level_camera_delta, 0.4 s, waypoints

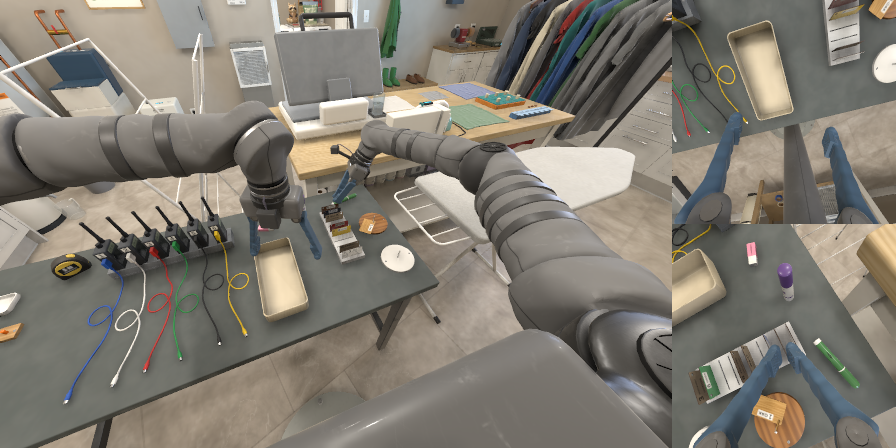R 6 529 640, -45 89 -6, -4 5 100, 8. L -109 395 300, 0 100 0, 100 0 -6, 124. Camera 628, 0 72 69, 100 0 0

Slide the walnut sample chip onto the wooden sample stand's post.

R485507516512470478501 L500500500500500500500
